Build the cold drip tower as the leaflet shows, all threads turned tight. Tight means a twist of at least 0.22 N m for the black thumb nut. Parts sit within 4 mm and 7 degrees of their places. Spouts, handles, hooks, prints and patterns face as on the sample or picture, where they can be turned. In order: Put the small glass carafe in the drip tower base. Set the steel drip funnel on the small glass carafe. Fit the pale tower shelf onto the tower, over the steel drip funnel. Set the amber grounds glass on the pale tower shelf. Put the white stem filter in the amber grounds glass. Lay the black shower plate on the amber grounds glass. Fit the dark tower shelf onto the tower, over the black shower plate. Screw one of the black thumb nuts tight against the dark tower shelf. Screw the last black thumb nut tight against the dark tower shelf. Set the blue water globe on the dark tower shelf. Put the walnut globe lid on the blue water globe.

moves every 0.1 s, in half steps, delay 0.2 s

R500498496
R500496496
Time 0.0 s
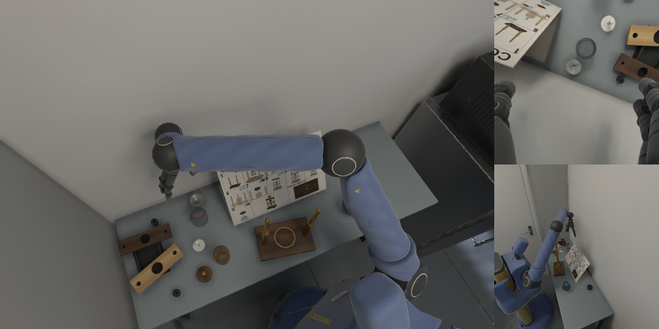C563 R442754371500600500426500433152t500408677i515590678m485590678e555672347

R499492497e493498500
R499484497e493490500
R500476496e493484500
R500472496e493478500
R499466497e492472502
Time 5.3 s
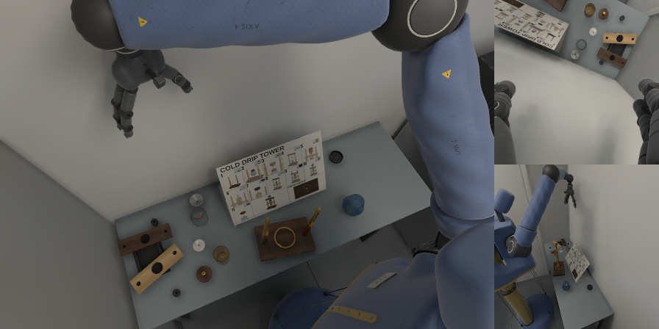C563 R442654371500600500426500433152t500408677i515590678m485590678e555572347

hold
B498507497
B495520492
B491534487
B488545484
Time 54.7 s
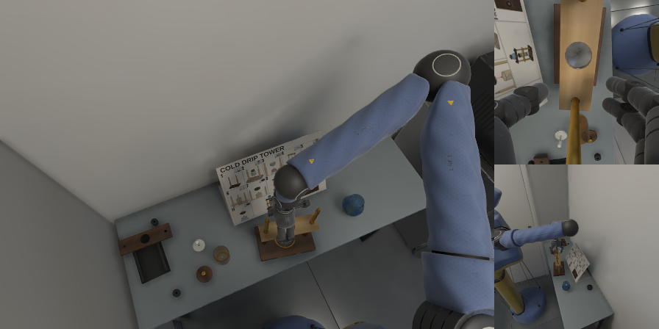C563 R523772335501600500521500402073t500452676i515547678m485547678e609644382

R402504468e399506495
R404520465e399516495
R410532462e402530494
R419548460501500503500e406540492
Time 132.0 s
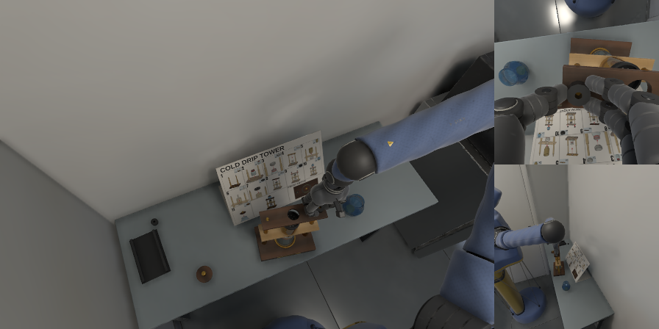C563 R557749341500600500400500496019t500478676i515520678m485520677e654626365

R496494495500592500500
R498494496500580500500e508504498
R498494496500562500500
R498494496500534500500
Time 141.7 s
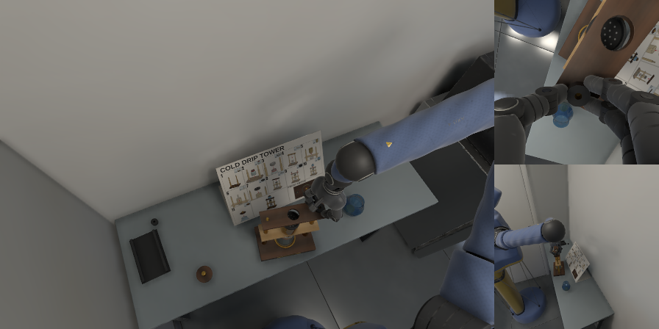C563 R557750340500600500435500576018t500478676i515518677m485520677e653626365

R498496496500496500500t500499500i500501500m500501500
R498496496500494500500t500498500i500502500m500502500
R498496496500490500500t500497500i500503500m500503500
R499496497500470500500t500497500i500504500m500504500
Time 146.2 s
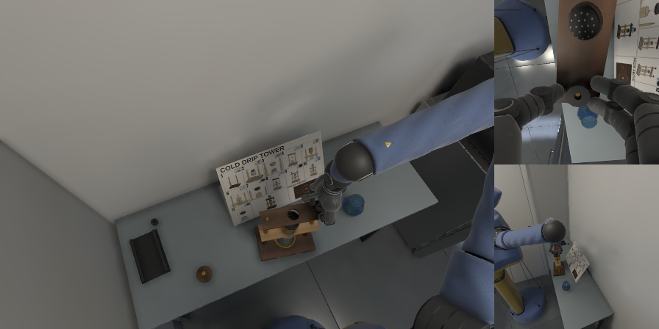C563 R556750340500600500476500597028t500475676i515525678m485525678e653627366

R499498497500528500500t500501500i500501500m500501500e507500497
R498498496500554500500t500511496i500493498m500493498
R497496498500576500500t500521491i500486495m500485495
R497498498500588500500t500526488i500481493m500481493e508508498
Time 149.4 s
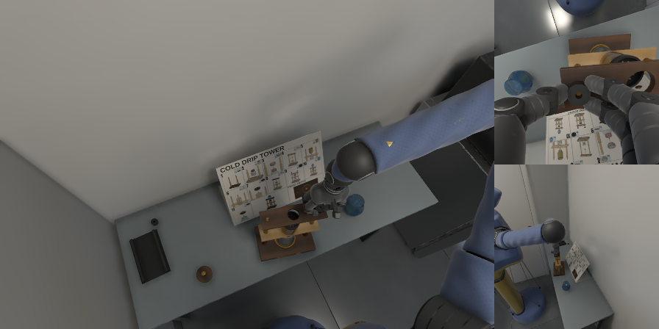C563 R557750341500600500401500511018t500479676i515519677m485520677e654626365

R496496495500582500500
R496496495500564500500t500511496i500494498m500493498
R498496496502536501500t500510496i500495498m500494498
Rt500509497
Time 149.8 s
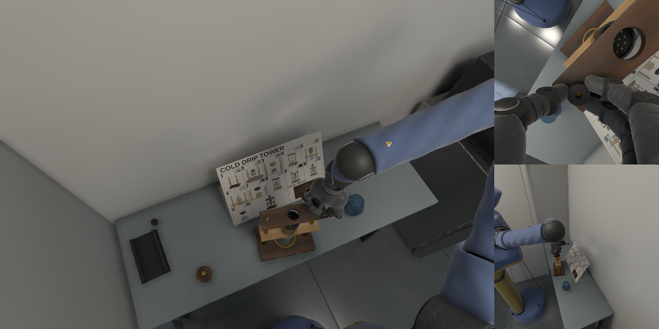C563 R557750340500600500427500569018t500479676i515519677m485520678e653626366

Rt500508497i500496498m500495498
hold
Rt500506498i500497499m500496499
R497496498500498500500t500502500i500499500m500499500
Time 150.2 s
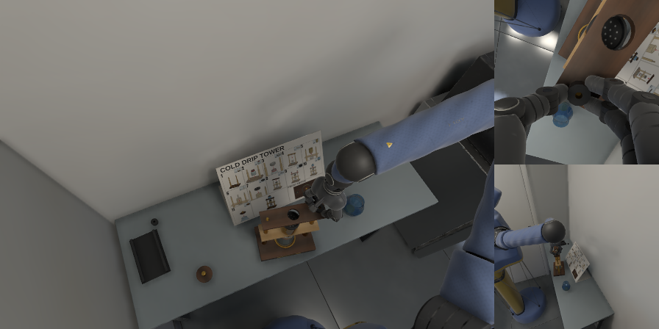C563 R557750340500600501435500576019t500479676i515520677m485521678e654626366

R497496498500496500500t500499500i500501500m500501500
R498496496500496500500t500498500i500502500m500502500
R498496496500488500500t500497499i500504500m500504500
R499496497500466500500t500495499i500505500m500505500e510502495
R499496497500442500500m500506500
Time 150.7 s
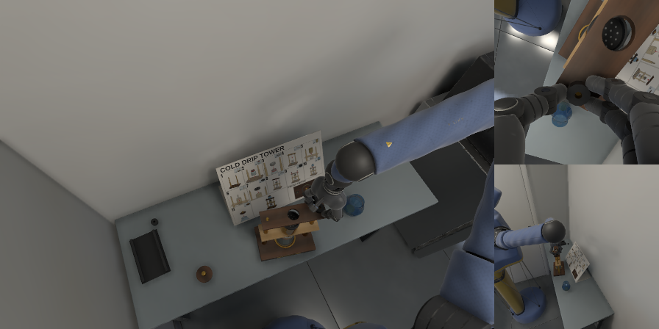C563 R557750340500600500431500573024t500476677i515522677m485522678e653626366

R499496497500422500500t500497500i500503500m500503500e511506498
R501498498500410500500
R501498498500404500500e513508499
R499498497500404500500
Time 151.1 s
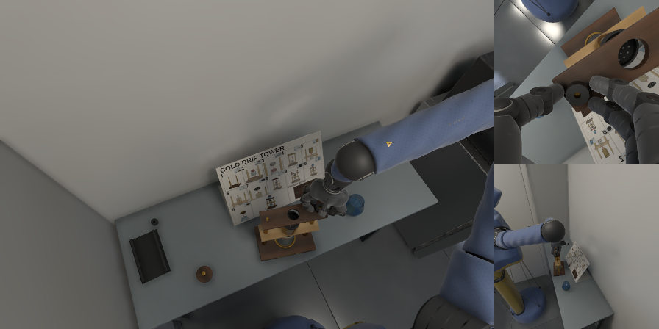C563 R557749341500600500404500527032t500472676i515526677m485527678e654626365

R499496497502404501500e511508498
R499498497500404500500
R498498499500404500500e508506498
R498498499500404500500
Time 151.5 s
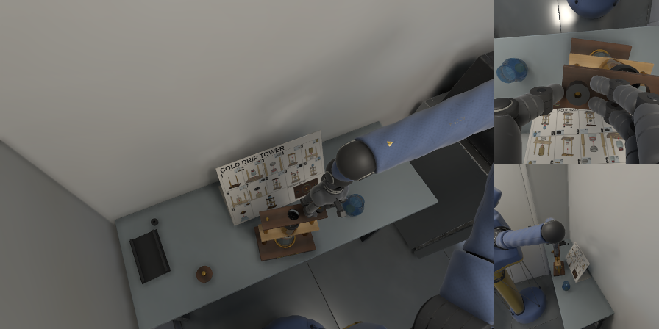C563 R557750341500600500406500465033t500472676i515526677m485527678e654626365

R497496498502402501500e508504498
R498498496500402500500
R498498496500404500500e507506500
R499498497500404500500
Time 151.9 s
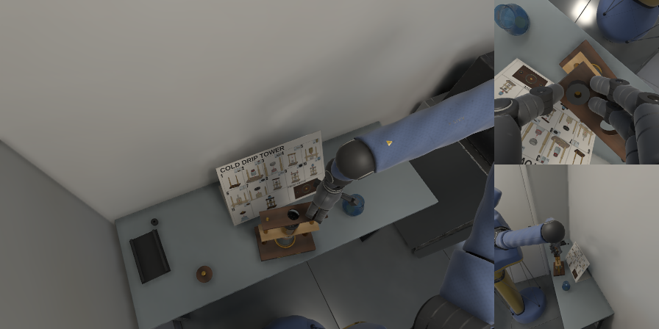C563 R556750341500600500462500408033t500472676i515526677m485527678e654626365

R498496496502402501500e508504498
R498496496502402501500
R498496496500402500500e503506499
R498498496500404500500
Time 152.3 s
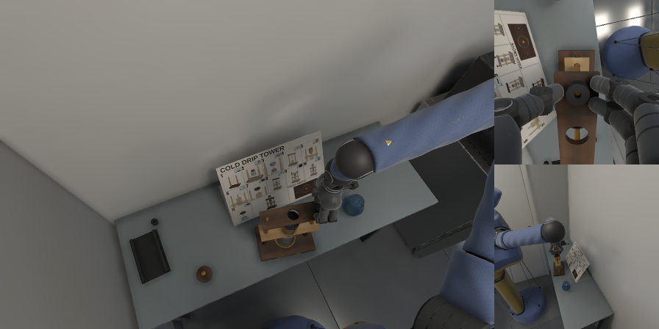C563 R556749341500600500532500405033t500472676i515526677m485527678e654626365

R496498495500404500500e507502500
R498498496500404500500
R498496496502404501500e508504498
R499498494502402501500
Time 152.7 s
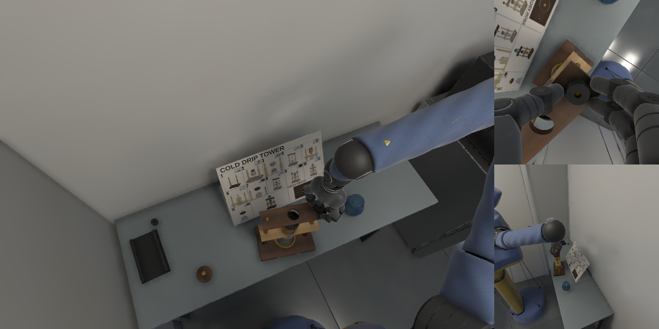C563 R556750341500600500587499450033t500472676i515526677m485527678e653626366

R499498494500402500500e507506500
R499498494500404500500
R499496494500406500500e508504498
R499496494500418500500
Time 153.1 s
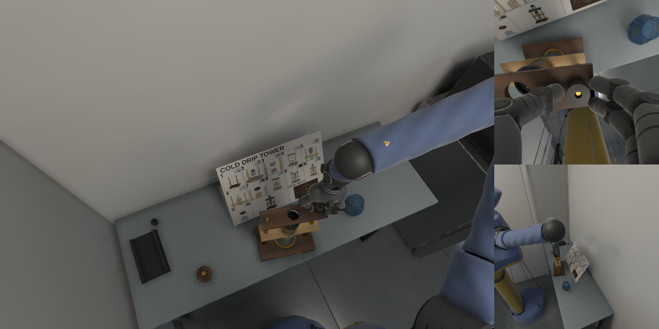C563 R556750341500600500598500521033t500472676i515526677m485527678e653626366

R499496494500434500500
R500498496500464500500
hold
hold
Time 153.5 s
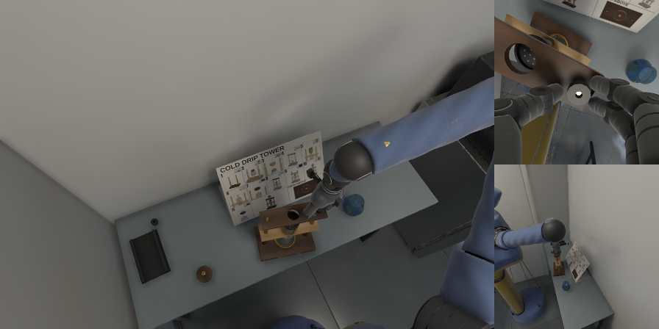C563 R556750341500600500578500563033t500472676i515526677m485527678e653626366

hold
Rt500504500i500496500m500496500
R499496497500502500500
Rt500504500m500496500
R499498497500506500500t500504500i500496500m500496500
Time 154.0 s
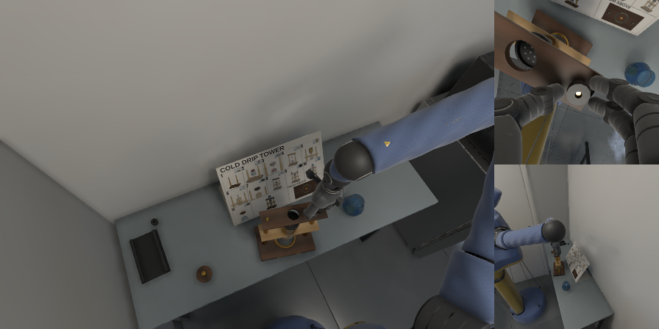C563 R556750341500600500578500563027t500475676i515524677m485525678e653626366

R498498496502528501500t500502500i500499500m500499500e507500497
R498498496503554499500t500510497i500493498m500492498
R499496497501576498500t500519492i500486495m500485495
R500498500500592500500t500523489i500482493m500482493e514508497
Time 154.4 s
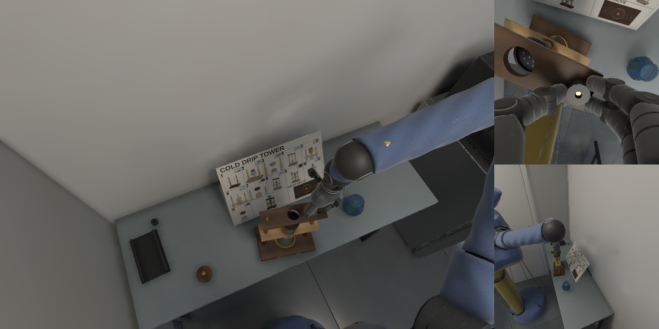C563 R556750341500600501589500546021t500478676i515521677m485522678e652625366

R500496500500596500500t500520491i500485494m500485494
R501496498500596500500t500520492i500485495e511506498
R501496498500598500500m500486495
R501496498501598498500t500519492i500486495e510506499
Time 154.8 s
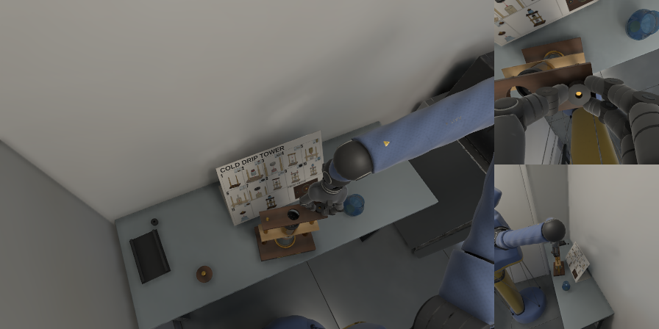C563 R556750341500600500597500478017t500480675i515519677m485519677e653626366

R501496498501598498500t500518493i500487496m500487496
R502496497501598498500t500517493i500488496m500488496e510506499
R502496497500598500500t500516494
R499498497500480500500i500489496e510510499
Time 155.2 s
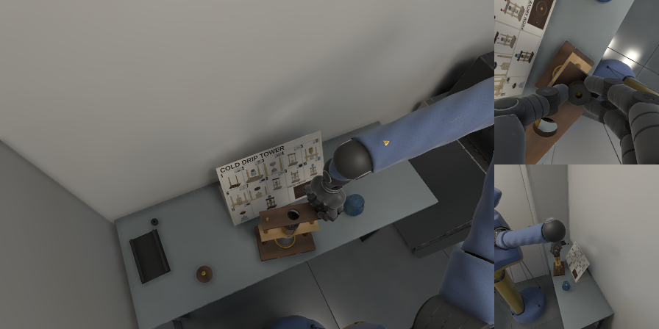C563 R556750342501600500558499419018t500479676i515519677m485520677e653626366

hold
hold
hold
hold
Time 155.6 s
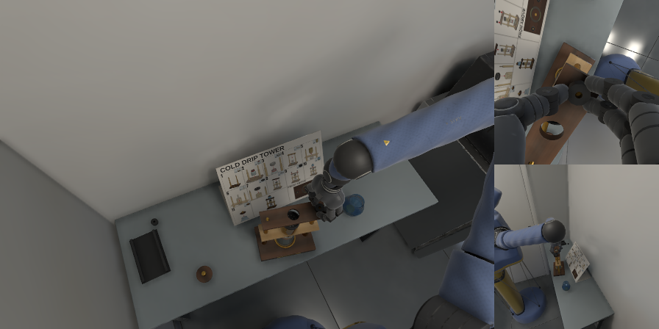C563 R556750342501600500565499424017t500480676i515520677m485519677e653626366

R500498496t500518492i500485494m500487495
R500500496500500500500t500525488i500480492m500482492
R500500496500506500500t500526487i500479491m500481492
R500500496500514500500t500527487m500480492
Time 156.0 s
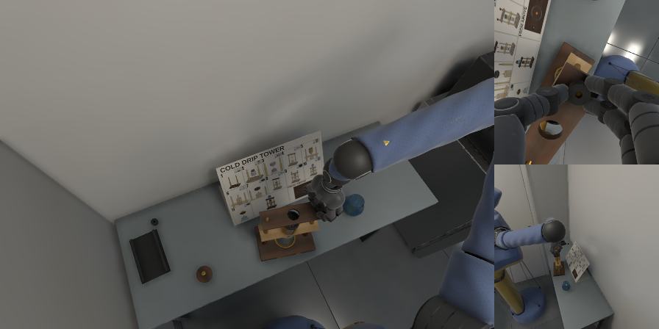C563 R556750342501600500564499423017t500480676i515519677m485519677e653626366

R500500496500518500500
R500498496501518498500
R500498496501518498500
R500500496500518500500
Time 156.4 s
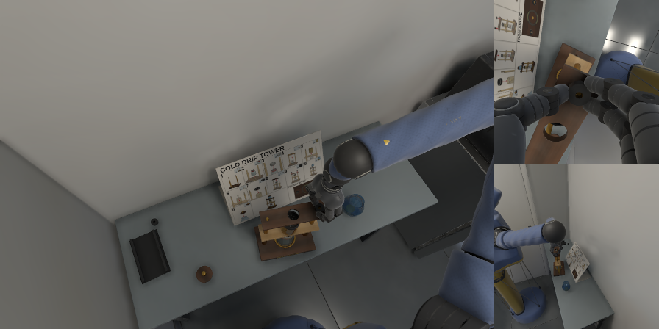C563 R556750342501600500553499415016t500480675i515519677m485519677e653627366

R500500496502518501500e511504498
R500498496500496500500
hold
hold
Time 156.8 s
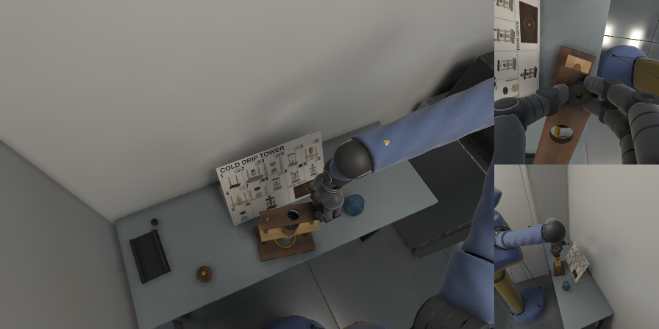C563 R556750342501600500548499412016t500480675i515518677m485519677e653627366

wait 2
R500496496t500518493i500487496m500486495
R500494496t500504499i500497499m500497499
Rt500499500i500501500m500501500
Rt500498500i500502500m500502500
Rt500497500i500503500m500503500
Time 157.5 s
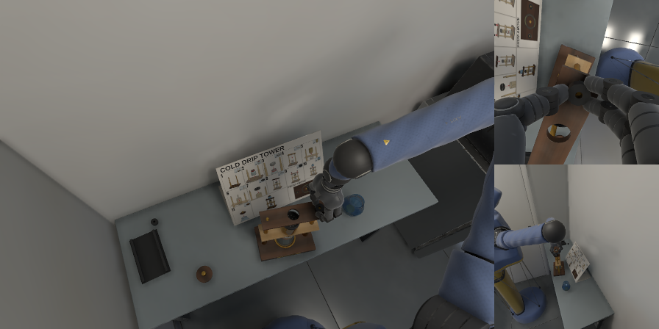C563 R556750342501600499550499413020t500478676i515519677m485521678e653627366

R498496496t500495500i500506500m500506500
Rt500488500i500514500m500513500
R498496496t500490500i500515500
Ri500509500m500507500
Ri500503501
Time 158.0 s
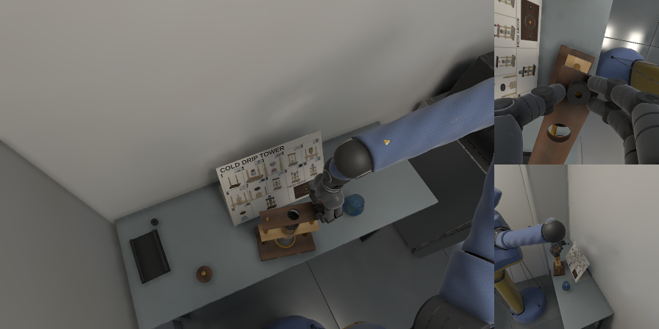C563 R556749342501600499549499413032t500472676i515525677m485527678e653626366

hold
hold
R497478498t500501500i500497500m500498500
R489458498t500505499i500495499m500496499
R468454498t500501500i500498500m500498500
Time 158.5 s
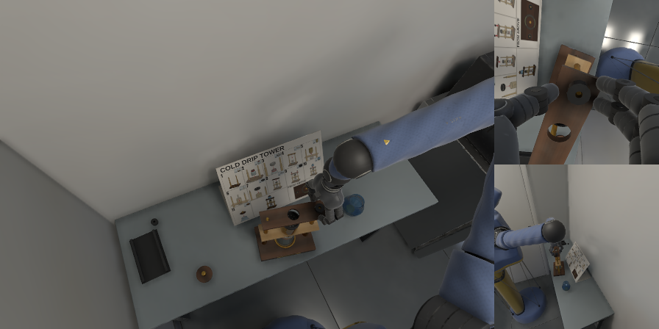C563 R556749342501600499549499413046t500465676i515534678m485534678e653626365

R445462501t500507499i500494499m500495499
R417470507501494498500t500499501i500501501m500500501
R399476509500490500500m500501501e407466512
R391484507500488500500e402472513
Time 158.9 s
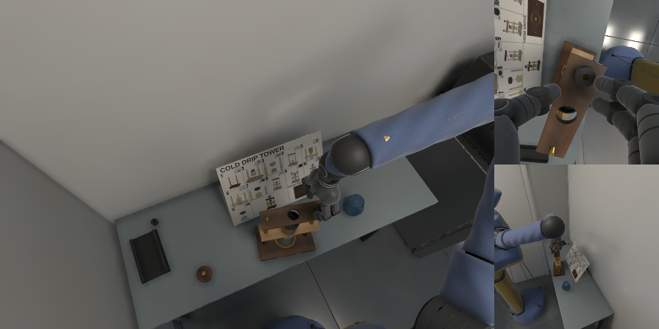C563 R550741342501600500549499413040t500469676i515531678m485531677e648621365

R391492507502486501500i500501500e399482514
R394502506501486503500e402492513
R394508506501486503500e403498512
R397518506501488503500e400510512
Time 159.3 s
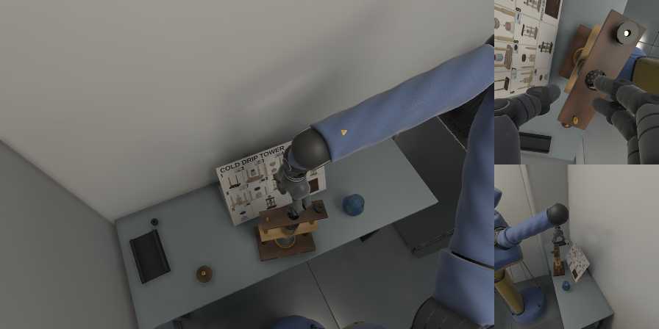C563 R524738345502600500558499418042t500468677i515532678m485531678e618613369

R395524504501488503500e401514510
R397532506501486503500e400518508
R400536505501486503500
R401540503501486503500
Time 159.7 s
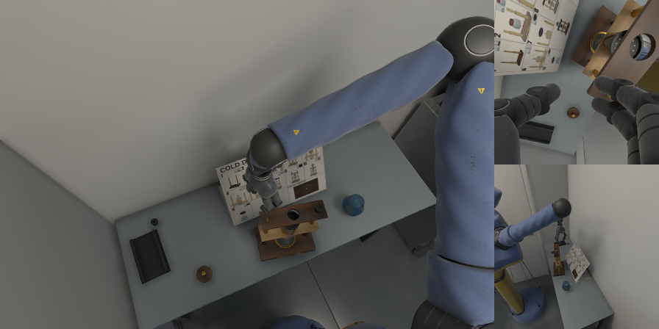C563 R502743347502600500565498424042t500467677i515532678m485531678e594614370

R404544503503488502500
R404548503503488502500
R402548504501486503500e406536495
R404550505501486503500e409536490
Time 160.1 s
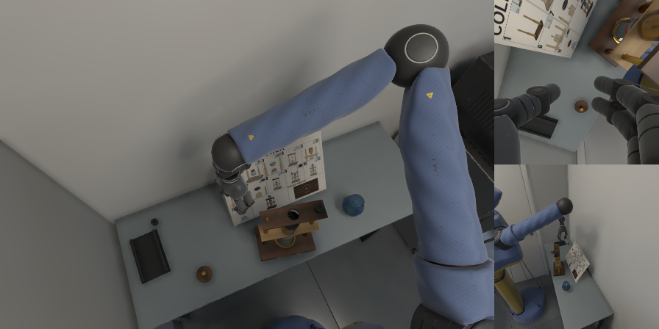C563 R480752349502600500572499431042t500467677i515532678m485531678e572620370

R405550504502488504500
R405552504502488504500
R407550505502486501500
R407550505502486501500
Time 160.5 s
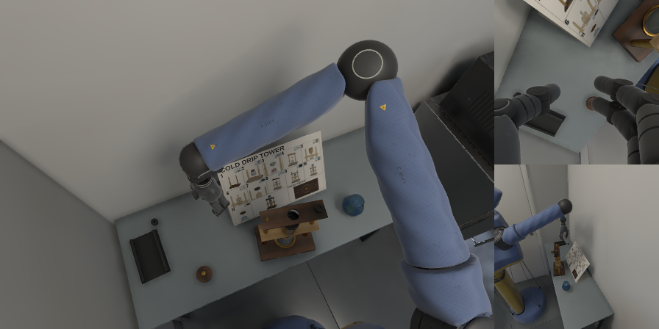C563 R459763350501600500579499438042t500467677i515532678m485531678e551628367

R405550504502488504500e411544472
R405548504502488504500e413546469
R404546503501486503500e413552466
R404544505502486501500
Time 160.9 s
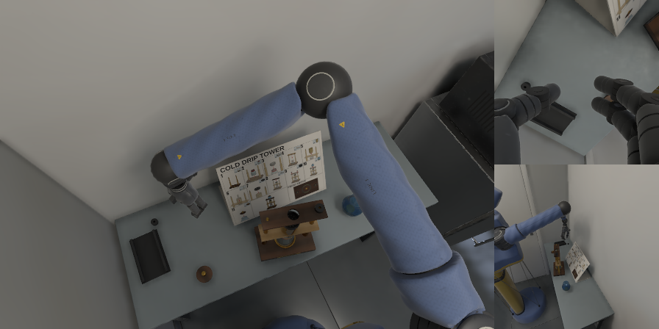C563 R438775351501600500585499447042t500467677i515532678m485531678e531637361

R404546505503488502500
R404546505502488504500
R404548505502488504500e419580453
R409554506503490502500e423600453
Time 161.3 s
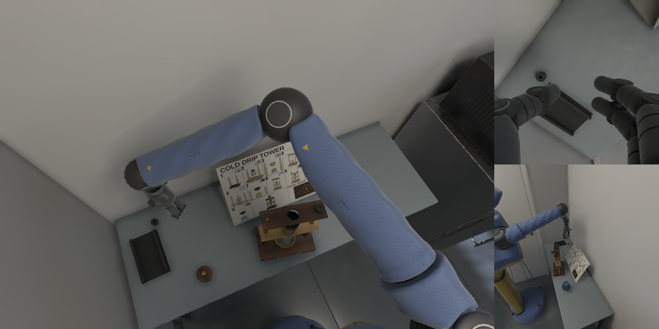C563 R417785352501600500589499455042t500467677i515532678m485531678e512649351

R418562502e430612453
R437574502e443612459
R458584502e456616465
R478594500
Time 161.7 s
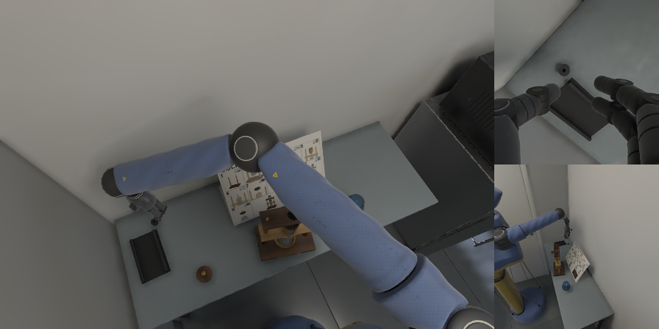C563 R398798354501600500592499460042t500467677i515532678m485531678e498670341

R494596501e480600475
R501582503e488590481
R503560502e494570484
R503530499e494538487
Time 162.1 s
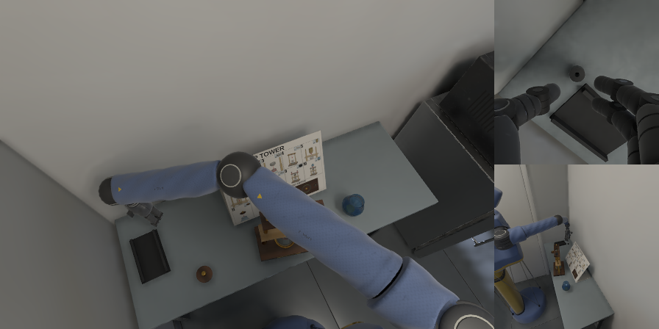C563 R393817354501600500592499460042t500467677i515532678m485531678e493690336

hold
hold
hold
hold
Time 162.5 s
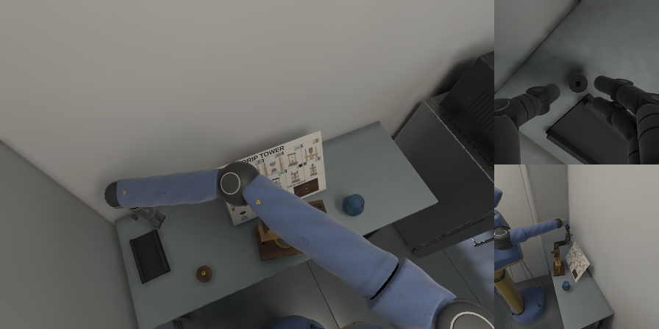C563 R393824354500600500592500460042t500467677i515532678m485531678e493693336

R503500499
R504500500
hold
hold
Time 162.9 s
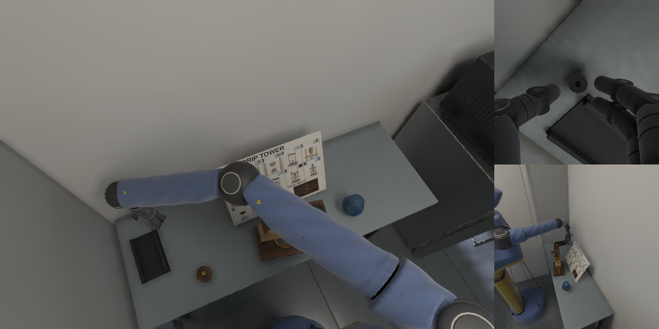C563 R394824354500600501592500460042t500467677i515532678m485531678e493693336

hold
R500510496
R499522497500498500500
R499530497
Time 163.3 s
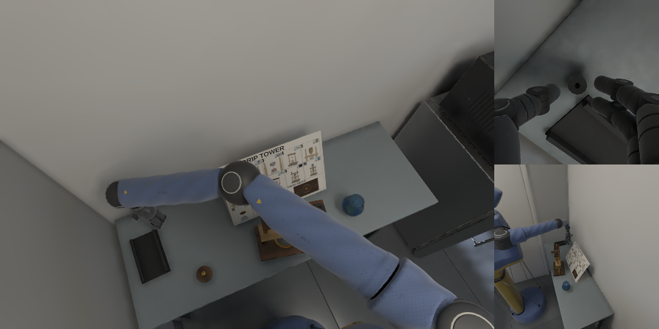C563 R394824355500600501592500460042t500467677i515532678m485531678e493694336

R499530497
R502524497500500500500
R504518498
hold
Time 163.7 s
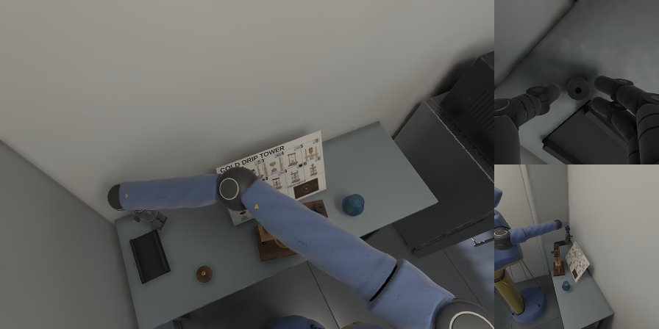C563 R393831354500600500592500461042t500467677i515532678m485531678e492699333

hold
R501496498
hold
Rt500504500i500495500m500496500
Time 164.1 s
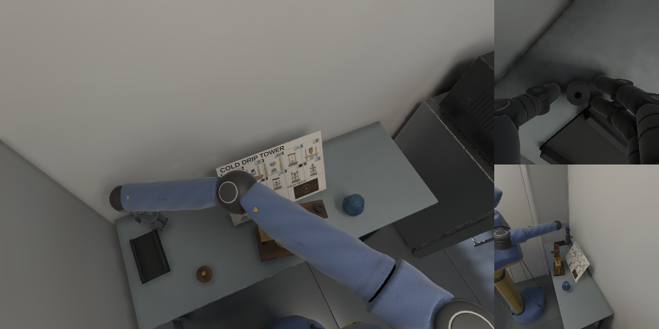C563 R394833354500600500592500461042t500467677i515532678m485531678e491700332

Rt500508500i500493500m500493500
Rt500508498i500494498m500494498
Rt500502500i500497500m500497500
Rt500504500i500495500m500496500
Ri500497501
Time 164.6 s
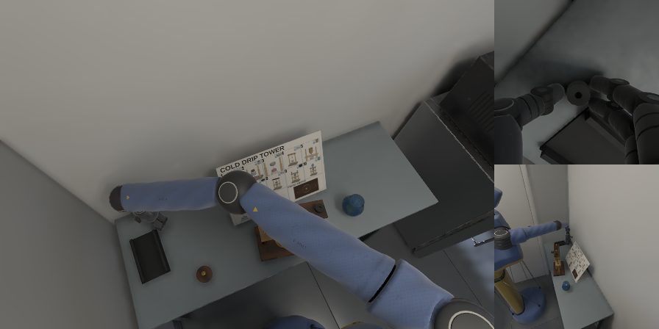C563 R393833354500600500592500461028t500475676i515525677m485525677e491700332

Ri500496500m500496500
Rt500508497i500494498m500494498
Rt500517493i500487495m500486495
hold
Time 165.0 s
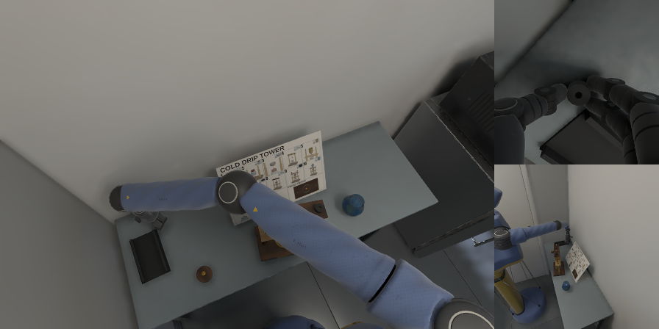C563 R393833354500600500592500461022t500478676i515521678m485522678e491700332

Rt500514495
Rt500513496
Rt500512496i500490497m500489497
hold
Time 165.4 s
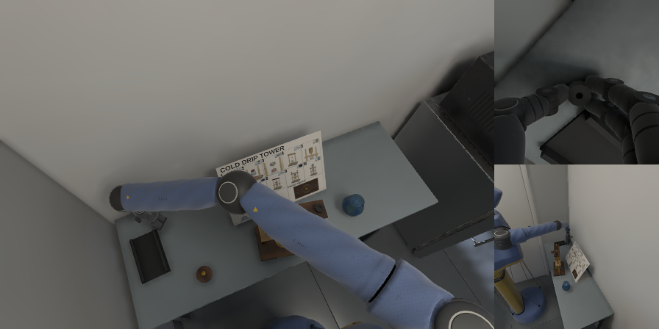C563 R393833354500600500592500461018t500480675i515520677m485521677e491700332

Rt500511496i500491498m500490497
R502496497t500510496i500492498m500491497
R502480497t500509497i500493498
R504460498500496500500t500508498i500494498m500492498
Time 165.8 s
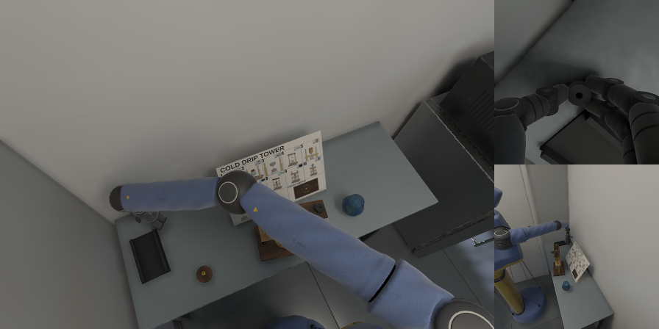C563 R393833354500600500592500461019t500480676i515520678m485521678e491700332

R509438496500484500500t500507498m500493498
R517426492500472500500i500495498m500494498e519448529
R532422487500466500500t500507497
R548428481498464499500t500506498i500496499
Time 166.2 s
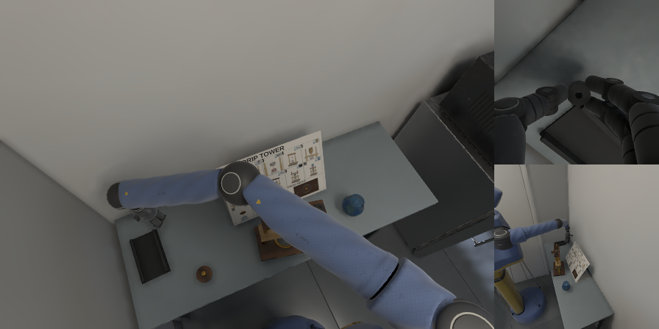C563 R395821354500600501596500472019t500479676i515520678m485521678e495690338

R557436474498462499500
R562442473498462499500t500507497i500495498
R565446473498462499500t500508497i500494498m500493498
R567446474498462499500t500509497i500493498m500492498
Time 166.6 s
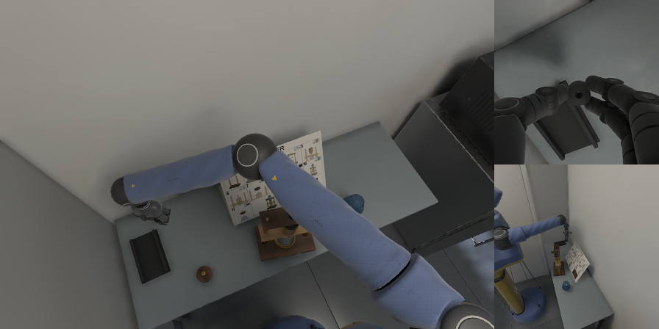C563 R406808349499600501600501499020t500479676i515520678m485522678e506674350

R567446474497462498500t500510497m500491498
R565444475497460498500i500493498
R567444476499460497500t500509497m500491497
R566444478499462497500t500507497i500494498m500492497
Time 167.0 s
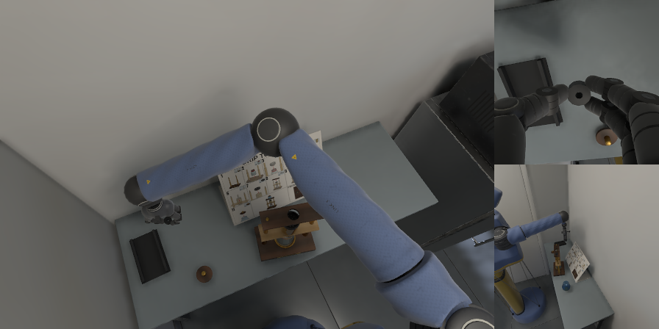C563 R420796344499600500596501527019t500479676i515520678m485521678e518660358

R563444479498464499500t500506498i500495499m500494498
R564444481498462499500t500505498i500496499m500495498
R564444481499462497500e544438509
R564442481499462497500
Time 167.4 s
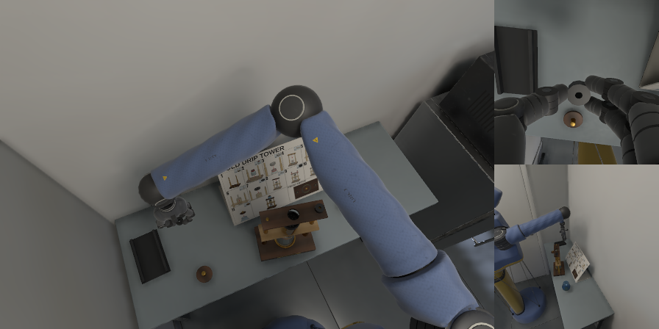C563 R435784340499600501585501553019t500479676i515520678m485521678e529646362

R564442481499462497500
R566442483498462499500t500507498m500494498
R566442485498462499500i500495498
R566444485499462497500m500493498
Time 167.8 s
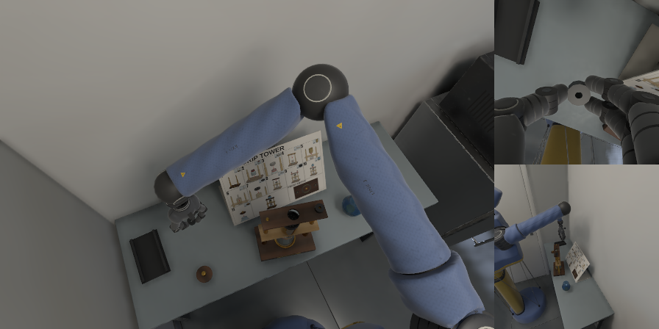C563 R449772337499600501566500575020t500479676i515520678m485521678e541632364

R566446485499462497500
R565446487499462497500m500494498
R568446486498462499500e562450499
R570448487498462499500i500496499
